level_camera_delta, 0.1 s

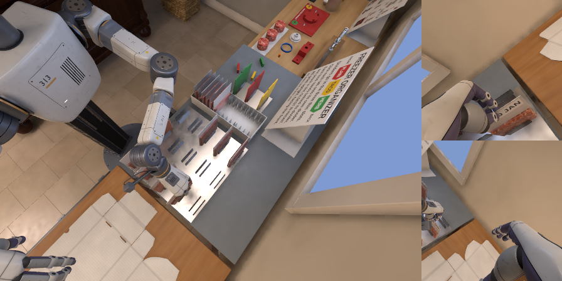R -331 441 -75, 0 100 0, 93 0 -37, 96, tips 15 -12 123, 21 106 124, 4 106 125, -13 107 122, -28 104 102. L -118 753 82, 0 100 0, -78 0 62, 0, tips 16 -43 124, 23 -53 125, 6 -53 124, -9 -40 58, -21 -41 52. Base. Camera 906, 1 94 35, 100 -1 0

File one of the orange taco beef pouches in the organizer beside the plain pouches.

R500500500 L499498500500500500501t506459473i494523488m498519487r499499499l500499499
